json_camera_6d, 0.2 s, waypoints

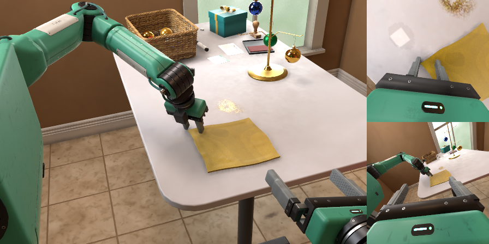R 194 90 568, -25 -46 85, 95 4 30, 110. L 31 15 1077, 24 58 78, 87 22 -43, 39. Camera 1373, -7 -83 -55
{"right": {"position": [0.194, 0.090, 0.568], "rotation": [0.167, -0.888, -0.427, 0.953, 0.035, 0.300], "gripper": 0.110}, "left": {"position": [0.031, 0.015, 1.077], "rotation": [0.422, -0.784, 0.455, 0.874, 0.219, -0.434], "gripper": 0.039}}

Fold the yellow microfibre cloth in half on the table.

{"right": {"position": [0.195, 0.090, 0.569], "rotation": [0.167, -0.888, -0.428, 0.953, 0.035, 0.300], "gripper": 0.110}, "left": {"position": [0.032, 0.017, 1.078], "rotation": [0.422, -0.784, 0.455, 0.874, 0.219, -0.434], "gripper": 0.029}}
